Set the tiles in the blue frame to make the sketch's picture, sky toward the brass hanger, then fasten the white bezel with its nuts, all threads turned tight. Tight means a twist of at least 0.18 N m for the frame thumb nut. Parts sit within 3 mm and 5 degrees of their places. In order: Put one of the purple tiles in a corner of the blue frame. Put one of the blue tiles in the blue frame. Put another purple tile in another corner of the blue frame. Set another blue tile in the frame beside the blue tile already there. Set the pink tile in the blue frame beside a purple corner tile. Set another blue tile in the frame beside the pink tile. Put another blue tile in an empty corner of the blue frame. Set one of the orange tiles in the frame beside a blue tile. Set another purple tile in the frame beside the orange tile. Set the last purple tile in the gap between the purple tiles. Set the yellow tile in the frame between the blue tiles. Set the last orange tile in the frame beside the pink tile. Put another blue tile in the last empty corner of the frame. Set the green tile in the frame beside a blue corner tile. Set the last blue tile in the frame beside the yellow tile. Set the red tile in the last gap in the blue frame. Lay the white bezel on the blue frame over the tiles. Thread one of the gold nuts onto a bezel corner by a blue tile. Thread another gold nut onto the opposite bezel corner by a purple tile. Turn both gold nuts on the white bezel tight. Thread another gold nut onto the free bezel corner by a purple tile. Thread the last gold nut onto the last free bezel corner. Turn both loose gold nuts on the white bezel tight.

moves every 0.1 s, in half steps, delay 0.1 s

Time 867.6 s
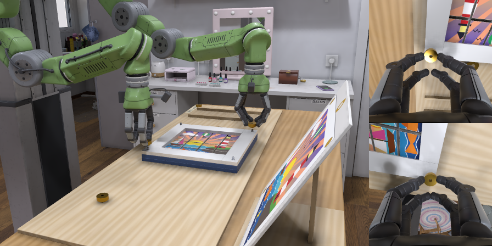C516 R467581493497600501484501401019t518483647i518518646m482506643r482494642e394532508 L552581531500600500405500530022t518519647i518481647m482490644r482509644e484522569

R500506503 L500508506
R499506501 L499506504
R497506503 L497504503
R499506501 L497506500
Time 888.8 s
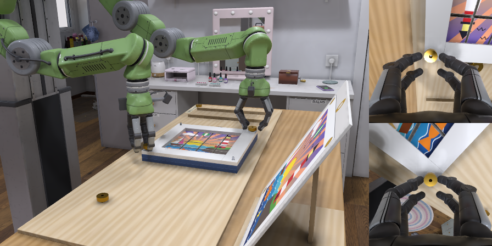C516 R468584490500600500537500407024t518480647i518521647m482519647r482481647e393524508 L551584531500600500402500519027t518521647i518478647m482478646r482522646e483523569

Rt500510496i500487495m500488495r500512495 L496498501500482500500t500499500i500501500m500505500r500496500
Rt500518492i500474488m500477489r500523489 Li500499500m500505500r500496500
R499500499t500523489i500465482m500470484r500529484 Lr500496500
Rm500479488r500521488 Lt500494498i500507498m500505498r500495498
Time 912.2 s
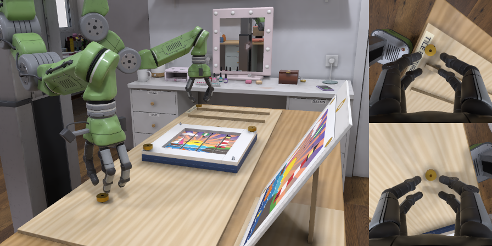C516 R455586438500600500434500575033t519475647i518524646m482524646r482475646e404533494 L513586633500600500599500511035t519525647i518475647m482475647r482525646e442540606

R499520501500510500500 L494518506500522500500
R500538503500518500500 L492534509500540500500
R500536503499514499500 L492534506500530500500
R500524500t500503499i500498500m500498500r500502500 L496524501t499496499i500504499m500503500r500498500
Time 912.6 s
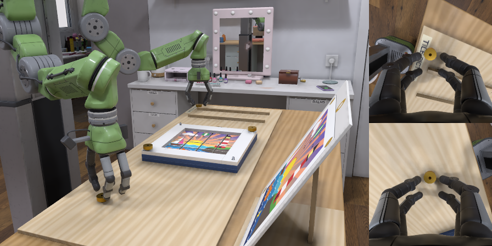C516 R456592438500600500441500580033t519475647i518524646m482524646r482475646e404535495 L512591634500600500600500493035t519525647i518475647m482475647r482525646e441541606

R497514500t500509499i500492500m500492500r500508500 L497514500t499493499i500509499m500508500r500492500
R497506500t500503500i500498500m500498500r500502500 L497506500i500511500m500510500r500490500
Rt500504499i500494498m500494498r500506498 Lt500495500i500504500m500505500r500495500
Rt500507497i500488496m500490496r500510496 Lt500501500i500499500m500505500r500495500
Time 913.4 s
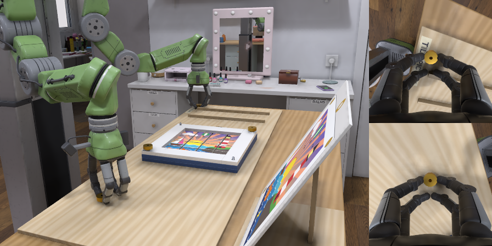C516 R456593438500600499441500581022t519481646i518519646m482507642r482493642e403536495 L512593634500600500600500493021t518519646i518482646m482491643r482510644e441542606

R497468500i500484495 L499468499t500491497i500512496r500499500
R500458500501496499500 L499456496500496500500m500502499r500499500
R513456507500474500500 L504454487500474500500
R534462517501446501500 L511460472500444500500i500513495m500503498r500496498
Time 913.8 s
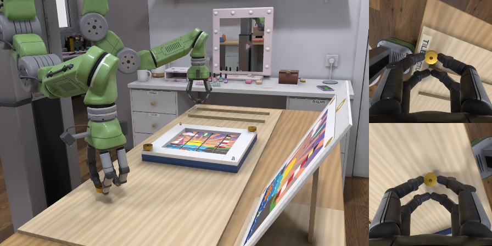C516 R457586439501600499435501576022t519481646i518519646m482506642r482493642e404533495 L512585633500600500600500500021t518519646i518482646m482493643r482508643e442540606

R564466532501418501500 L520464445500414500500t500489496i500515494m500504498r500495497
R592466543500400500500 L524470418500394500500t500488496i500516494m500505498r500494497
R608478550500392500500 L517480394500386500500
R615492554500390500500 L503492377499384501500r500495498
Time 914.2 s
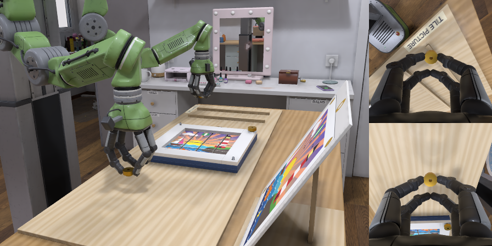C516 R475580447499600500402499518021t519481646i518519646m482506642r482493642e413528492 L517579616500600501575499566020t518519646i518483646m482494642r482506642e444541604

R615498556501390499500 L491498369497386500500
R615498556501390499500 L484500367499386499500
R615496556500390497500 L478500365499384499500
R615498556500390497500 L473500365497384500500
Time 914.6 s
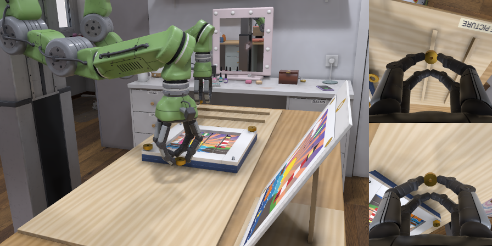C516 R499580459498600500419499441021t519481646i518519646m482506642r482493642e430521491 L514579588500600502501498600020t518518646i518483646m482494642r482506642e443544598

R612504554501390496500 L462500368497384500500
R601510548501392496500 L447502376497384500500
R575508537500408497500 L431506393497384500500
R548504525500430497500 L423510413497388500500
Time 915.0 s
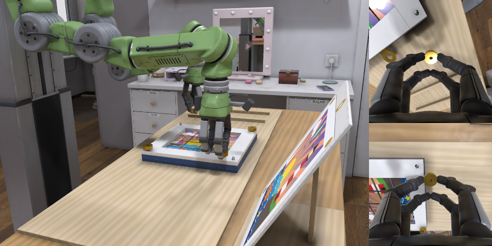C516 R520581469498600500482499402021t519481646i518519646m482506642r482493642e447513491 L505580562500600501426499567020t518518646i518483646m482494642r482506642e440545594

R521500512501460496500 L434510441497404500500
L456504465497426500500
R499498499500498497500 L479502485497456500500
L493500496
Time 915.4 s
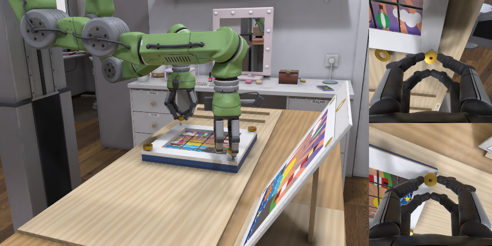C516 R523582470500600500500500400021t519481646i518519646m482506642r482493642e449512492 L495581553500600501402500518020t518518646i518483646m482494642r482506642e436547594

R500500500
hold
L497500500
R496500501 L496502499
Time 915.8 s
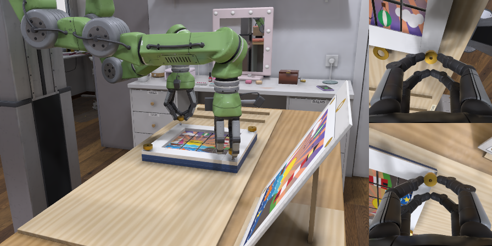C516 R524582470500600500500500400021t519481646i518519646m482506642r482493642e449512492 L495582553500600500401500517020t518518646i518483646m482494642r482506642e436547594

R496504501 L497504497500500500500
R499508501 L499508499
R499508501 L500508500e501498499
R499508501 L500508500e500498500
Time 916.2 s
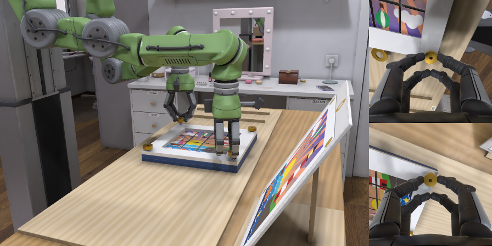C516 R524584470500600500499500400021t519481646i518519646m482506642r482493642e450512492 L495583552500600500401500517020t518518646i518483646m482494642r482506642e436547594

R499506501 L499506501e500500500
R497506500 L497508503e500504500
R499504501500508500500 L500506500500508500500
R500504508500550500500 L506504497500546500500
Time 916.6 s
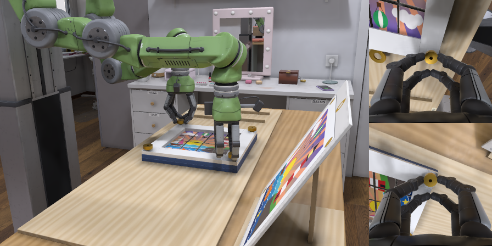C516 R524585470500600500497500400021t519481646i518519646m482506642r482493642e450513492 L495584552500600500402500519020t518519646i518483646m482494642r482506642e435547594

R502502516500594500500 L511502494500590500500
R506502517500618500500 L514502491500614500500
R510502515500624500500 L511502489500618500500
R514502514500624500500 L508502486500620500500
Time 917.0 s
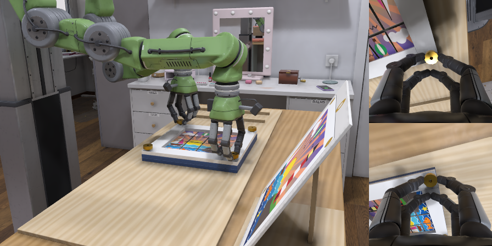C516 R525585473500600499428500430020t518482646i518519646m482506642r482493642e451515493 L497584551499600500440500580020t518519646i518483646m482494642r482506642e438545593

R516502510501622499500 L504502484500620500500
R517502505501622499500 L500502483499618499500
R518502501501622499500 L497502483499618499500
R518500498501622499500 L493502485500620500500
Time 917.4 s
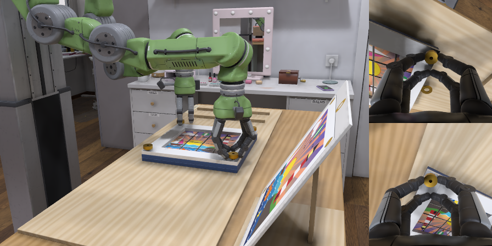C516 R529585475500600500401500512020t518483646i518519646m482506642r482493642e454515493 L498584547500600500521500598020t518519646i518483646m482494642r482506642e439543592

R517500494501624499500 L490502485500620500500
R514502489500624500500 L487502487500618500500
R511500486500622500500 L484502490499618499500e490484504
R508500483501622499500 L483502495499620499500e487482507
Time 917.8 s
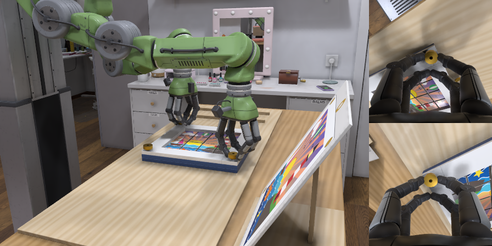C516 R532585472500600500448500585020t518483646i518519646m482506642r482493642e458513492 L496584544500600500588500548020t518519646i518483646m482494642r482506642e438539592

R504500482501622499500 L482502499500620500500
R500500480499622499500 L482502502500620500500
R496500482499624499500 L482502504500620500500
R491500483499624499500 L483502509499620501500
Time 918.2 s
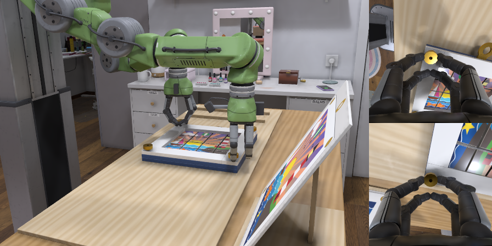C516 R533585468500600500534500594020t518483646i518519646m482506642r482493642e459512489 L492584544500600500593500464020t518518646i518482646m482494642r482506642e435536594

R487500485501622499500 L485502513499620501500
R484500487501622499500 L487502516500620500500
R481500490500622500500 L490502516500620500500
R479500496500624500500 L495502517500618500500
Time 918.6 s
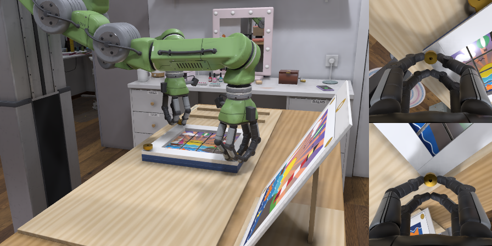C516 R530585466500600500595500533020t518482646i518518646m482506642r482493642e456516488 L490585547500600500533500406020t518518646i518482646m482494642r482506642e432533596

R480500500500624500500 L499502518500618500500
R479500505500622500500 L502502518500620500500
R482500507500614500500 L504502518500612500500
R489500506500574500500 L503502511500572500500
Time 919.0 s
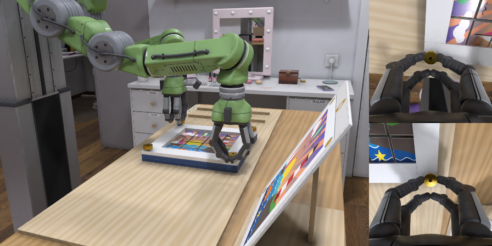C516 R526585466500600500585500448020t518482646i518518646m482506642r482493642e452521489 L490585550500600500452500412020t518518646i518482646m482494642r482506642e430530598

R494500503500528500500 L501502504501528501500
L500502503501506501500
hold
Rt500507497i500488495m500498499r500502499 L500502503500504500500t501486494i500520492m500508496r500492496
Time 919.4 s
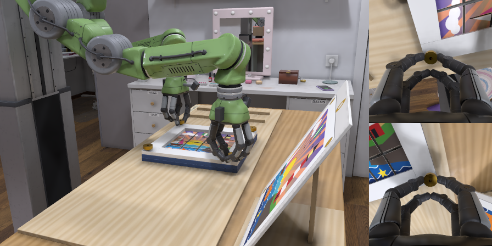C516 R525585467500600500578500438020t518482646i518518646m482506642r482493642e451522490 L490585551500600500442500419020t518518646i518482646m482494642r482506642e430529598

Rt500503499i500496499m500499500r500501500 L501502504500528500500t501480491i500529487m500516491r500484491
R500498500499496501500t500499500i500501500m500501500r500499500 L504502507500552500500t500479490i500530486m500517490r500482490
R501496499499478501500t500499500i500501500m500502500r500498500 L507500507500562500500t500478490i500531485m500518490r500481490
R506494497500452500500t500498500i500502500m500502500r500498500 L507502507500562500500t500483493i500524490m500514493r500486493
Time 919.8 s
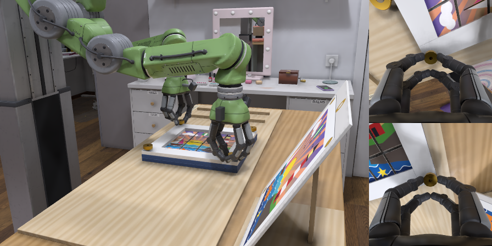C516 R525585466500600500582500443024t518480646i518520647m482507642r482492642e452521489 L491585552500600500420500440019t518518646i518483646m482495642r482505642e430528598

R513494496500420500500t500498500i500502500m500503500r500497500 L506502506501556499500t500494498i500508498m500505498r500495498
R517496497500396500500t500497500i500503500m500504501r500496501 L504500504501544499500t500501500i500499500m500499500r500501500
R517496500500384500500i500502500m500503500r500497500 L500498503501506501500t500501500i500499500m500499500r500502500
R516498504500382500500m500504501r500496501 L494496500501464501500t500502500i500498500m500498500r500502500
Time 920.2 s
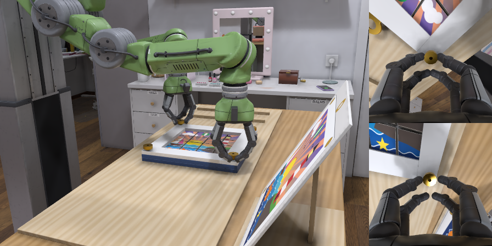C516 R529584466500600500600500509029t518477646i518523647m482511643r482488643e455517489 L492584552500600500407500463023t518520646i518481646m482493642r482507643e430527598

R516498507500382500500m500508502r500492502 L487496496500424500500t500502500i500498500m500498500r500502500
R513498510500382500500m500510503r500491503 L484496490500398500500t500504500i500495500m500493501r500507501
R509496514500382500500m500509503r500492503 L487498487500388500500t500504500i500496500m500488503r500511503
R506496517501384499500m500506502r500494502 L491498486501386499500t500503500m500488503r500512503
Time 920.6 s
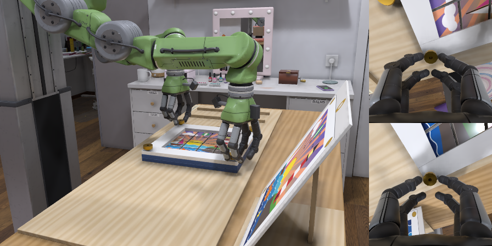C516 R532584467500600500558500582030t518477646i518523647m482520645r482480645e458513489 L490584550500600500450500413031t518524647i518477646m482487643r482513644e430530598

R503498520500382500500 L493498485500386500500t500499500m500490503r500509503
R500500520500382500500t500499501m500502501 L497500483500386500500t500499500m500494502r500506502
R496498518500382500500 L500500483500386500500m500496501
R492498517500382500500 L504500484500386500500r500502500
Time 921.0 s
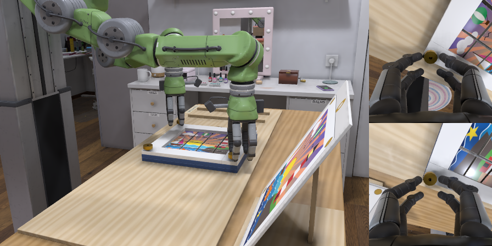C516 R533584471500600500475500597031t518476647i518523647m482523647r482477646e458512491 L490584547500600500531500405031t518524647i518476646m482478646r482522647e432533596

R487500516500382500500 L508498486500386500500
R485498516500382500500 L511498489500384500500r500501500
R482498513500382500500 L511498491500384500500
R480498509500382500500 L513500496500386500500
